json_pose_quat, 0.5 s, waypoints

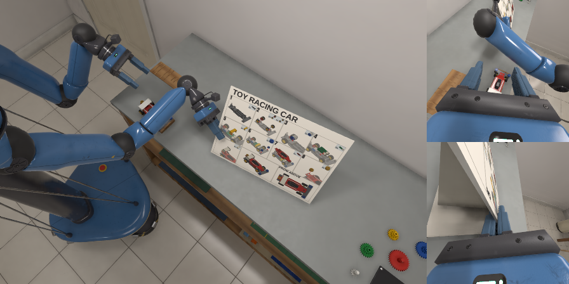R 615 -326 90, 8 -87 -49, -79 -36 50, 7. L 469 -17 219, 41 -71 -57, -87 -50 0, 64. Base. Camera 344 -700 1002, 23 36 -90, 83 -56 -2
{"right": {"position": [0.615, -0.326, 0.090], "rotation": [0.436, 0.785, -0.361, 0.253], "gripper": 0.007}, "left": {"position": [0.469, -0.017, 0.219], "rotation": [0.233, 0.767, -0.444, 0.401], "gripper": 0.064}, "base": [0.000, 0.000, 0.000]}

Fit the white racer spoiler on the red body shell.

{"right": {"position": [0.663, -0.321, 0.090], "rotation": [0.457, 0.749, -0.429, 0.213], "gripper": 0.000}, "left": {"rotation": [0.234, 0.767, -0.444, 0.400]}}
